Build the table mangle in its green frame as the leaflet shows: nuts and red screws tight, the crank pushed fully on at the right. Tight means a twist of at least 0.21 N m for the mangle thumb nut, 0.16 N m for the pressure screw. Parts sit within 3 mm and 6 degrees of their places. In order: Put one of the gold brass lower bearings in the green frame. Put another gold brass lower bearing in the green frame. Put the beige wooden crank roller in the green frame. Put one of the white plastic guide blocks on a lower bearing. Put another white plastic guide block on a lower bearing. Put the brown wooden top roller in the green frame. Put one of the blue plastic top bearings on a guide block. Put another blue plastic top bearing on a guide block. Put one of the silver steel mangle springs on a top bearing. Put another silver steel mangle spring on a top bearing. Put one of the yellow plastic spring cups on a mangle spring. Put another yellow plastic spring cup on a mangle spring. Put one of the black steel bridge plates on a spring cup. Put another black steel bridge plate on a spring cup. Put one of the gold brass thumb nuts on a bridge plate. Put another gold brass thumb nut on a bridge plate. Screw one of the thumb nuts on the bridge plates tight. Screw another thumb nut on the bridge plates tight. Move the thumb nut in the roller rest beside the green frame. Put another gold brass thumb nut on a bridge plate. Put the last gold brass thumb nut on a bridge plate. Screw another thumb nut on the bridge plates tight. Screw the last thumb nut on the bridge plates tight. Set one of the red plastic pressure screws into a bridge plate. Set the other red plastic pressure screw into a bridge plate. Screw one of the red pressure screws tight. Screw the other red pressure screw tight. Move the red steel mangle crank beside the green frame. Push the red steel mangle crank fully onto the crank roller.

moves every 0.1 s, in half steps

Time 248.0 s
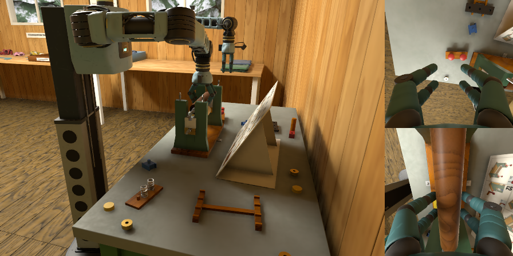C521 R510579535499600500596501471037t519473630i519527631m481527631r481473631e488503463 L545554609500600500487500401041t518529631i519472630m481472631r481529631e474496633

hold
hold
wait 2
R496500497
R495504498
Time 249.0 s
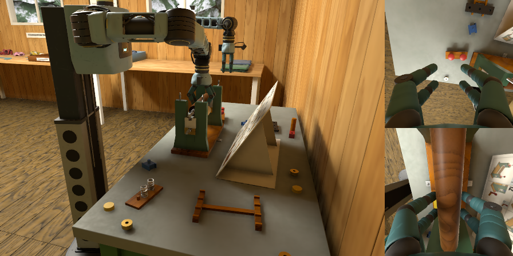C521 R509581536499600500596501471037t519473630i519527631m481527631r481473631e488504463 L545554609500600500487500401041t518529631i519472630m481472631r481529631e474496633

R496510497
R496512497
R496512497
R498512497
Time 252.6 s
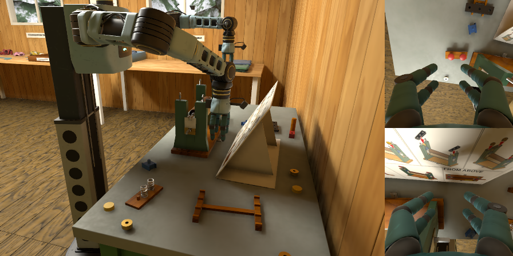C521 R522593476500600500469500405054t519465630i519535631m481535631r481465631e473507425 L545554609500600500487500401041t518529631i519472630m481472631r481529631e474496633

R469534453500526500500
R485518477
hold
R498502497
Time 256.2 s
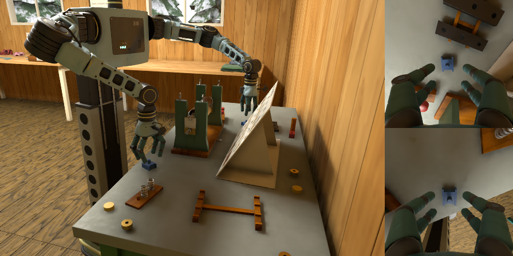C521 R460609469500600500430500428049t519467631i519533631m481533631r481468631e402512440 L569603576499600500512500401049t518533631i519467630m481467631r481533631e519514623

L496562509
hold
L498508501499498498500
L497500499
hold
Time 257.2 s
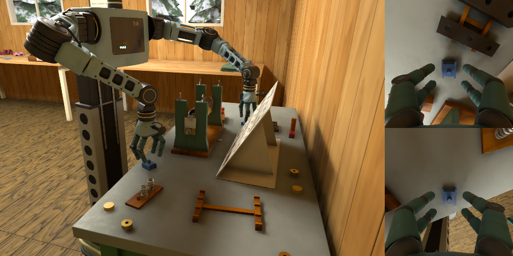C521 R460609469500600500431500428049t519467631i519533631m481533631r481467631e402512440 L569609577500600499515500401049t518533631i519467630m481467631r481533631e519517621

R496514497502502499500 L495510498
R496526497 L495522498
R496536497e522512506 L495532498
R497540499e527514508 L496538500
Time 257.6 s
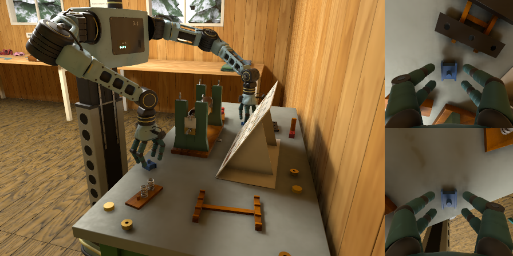C521 R460612469500600500430500428049t519467631i519533631m481533631r481467631e403514441 L569612576500600500514500401049t518533631i519467630m481467631r481533631e518519619

R497540499 L497538499
R496528500 L498526501
R497514499
hold
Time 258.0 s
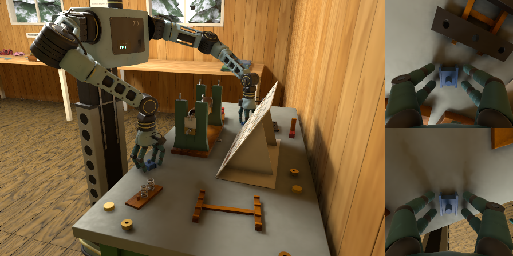C521 R460618469500600500430500428049t519467631i519533631m481533631r481467631e405516441 L569617576500600500514500401049t518533631i519467630m481467631r481533631e518522617

L496500500
hold
hold
R497502499t500512500i500488500m500488500r500512500 Lt500489500i500511500m500512500r500488500
hold
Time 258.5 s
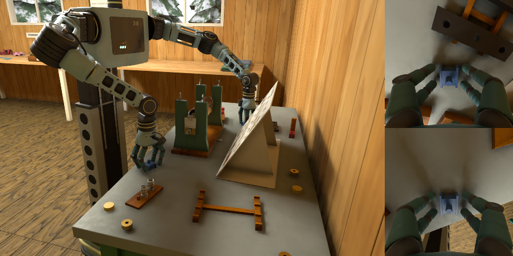C521 R460618469500600500430500428040t519472632i519529631m481529631r481472631e405516441 L569618576500600500514500401041t518528631i519471631m481471631r481529631e518522617

Rt500508500i500492500m500492500r500508501 Lt500489500i500512500m500512500r500489500
Rt500509497i500486496m500486496r500513497 Lt500497500i500506500m500506499r500494499
Rt500516494i500475490m500475490r500524491 Lt500488496i500519494m500519493r500480493
Rt500520492i500470487m500470487r500529487 Lt500479491i500533485m500533484r500467484
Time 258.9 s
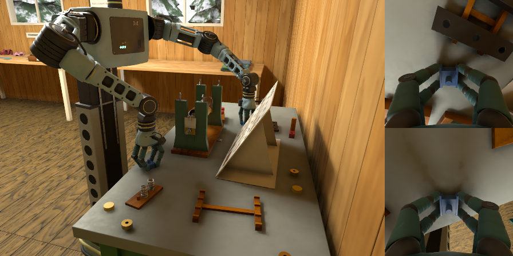C521 R460618469500600500430500428028t519479631i519522631m481522631r481478631e405516442 L569617577500600500514500401028t518522630i519477631m481478631r481522631e518522617

R497486499500498500500t500518493i500472488m500473488r500527488 L496484500t500477490i500535482m500535482r500464481
R497458499t500517494i500473489m500474489r500526489 L495454498500502500500t500479491i500533483m500533483r500467483
R497422499500494500500r500525489 L495416498500504500500t500480492i500532484m500533484r500468484
R499390498500490500500t499516494 L496382497500508500500
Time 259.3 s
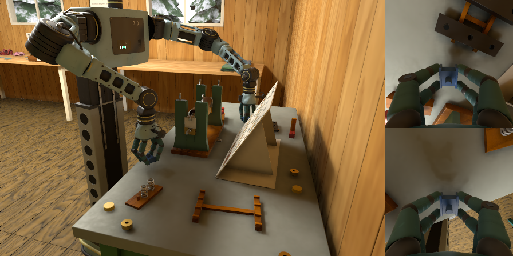C521 R460609469500600500432500427027t519479630i519522631m481522631r481478631e402513441 L569609576500600500513500401027t518521630i519478630m481478630r481521630e518518620

R500370500501486502500 L495360498500512500500m500532484
R504356503501482502500 L495346498501516502500
R509352508501480502500 L490342499501520502500t500481492
R520352514501476502500e500438500 L482340496501522502500r500469485
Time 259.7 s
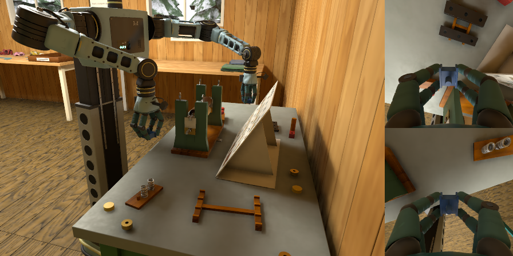C521 R461588469501600500438501421027t518479630i519522631m481522631r481479630e395505439 L569587576501600500505500400027t518521630i519478630m481478630r481521630e518507628

R532356524501476502500 L468342495501522502500
R545362534501474502500 L450348494501522502500
R562376550500474500500 L425362494501522502500
R578392564500474500500 L400382490501524502500
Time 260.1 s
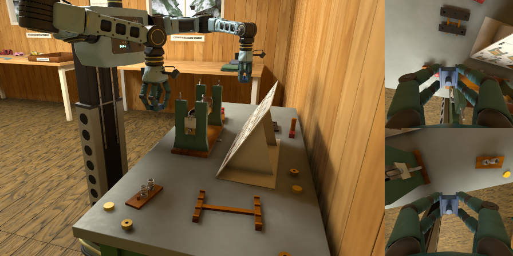C521 R468565475500600501450501413027t518479630i519522631m481522631r481479630e399495440 L562561576501600500492500400027t518521630i519478630m481478630r481521630e515499636

R593412576500476500500 L374410488502524503500
R603432584500476500500e634458555 L356440485502522503500
R607452589500478500500 L345468486502520503500e475496542
R605466588500480500500 L343486485502520503500e478498535
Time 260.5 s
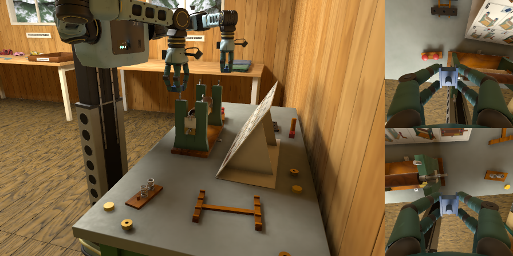C521 R488551490499600500464500407027t518479630i519522631m481522631r481479630e419489447 L537549573502600500478500402027t518521630i519478630m481478630r481521630e511496643

R588486574502484499500 L362506488500516504500e482496526
R561516551501488497500 L398528491500514504500e489508518
R533546530501492497500 L436552492
R513568511 L467570494
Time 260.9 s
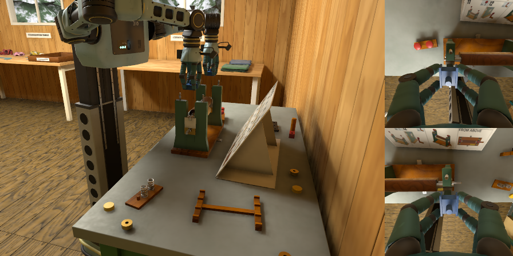C521 R498554499499600500471500404027t518479630i519522631m481522631r481479630e433489456 L521554572501600500471501404027t518521630i519478630m481478630r481521630e509496646

R504564503501498497500 L485566497
R497542499 L495544498
hold
R495506498
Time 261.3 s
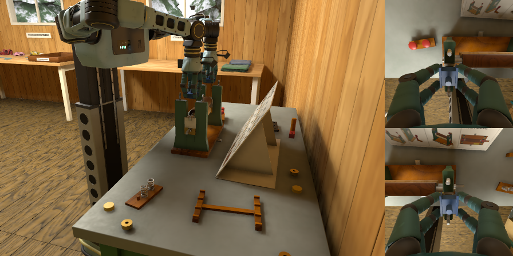C521 R498561499500600501472501404027t518479630i519522631m481522631r481479630e434492456 L520561572500600500471500404027t518521630i519478630m481478630r481521630e510499646

L496500500
hold
hold
hold
R496508500 L498508497
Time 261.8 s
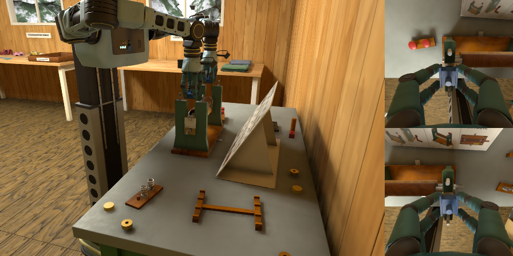C521 R499561499500600501471501404027t518479630i519522631m481522631r481479630e434493456 L520561572500600500471500404027t518521630i519478630m481478630r481521630e510499646

R495516503500502500500 L498514497
R495524503 L499522498
R496530500 L499528498
R497540499 L497540499
